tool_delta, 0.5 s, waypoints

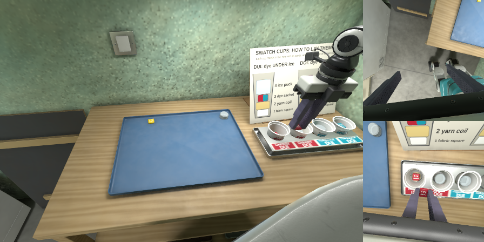R 387 379 389, -1 100 0, 100 1 3, 23. L -373 66 26, 0 100 0, 88 0 47, 128. Base. Head -28 43. Camera 492, 0 68 73, 100 0 0

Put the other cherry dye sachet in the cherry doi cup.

R536550515499500490498 L500500500 B500500500 E500500
